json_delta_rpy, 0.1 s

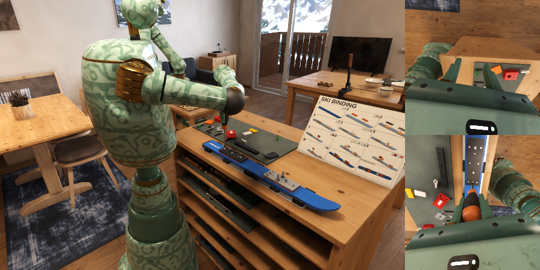R 384 62 205, 1 1 -100, -68 -73 -1, 29. L 210 522 184, 0 -1 -100, 94 34 0, 50. Base. Camera 141 -987 653, 11 89 -44, 99 -15 -4

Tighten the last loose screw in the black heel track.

{"right": {"rotation": {"roll": -0.1, "pitch": -0.3, "yaw": 12.2}, "grip": 0.19}}
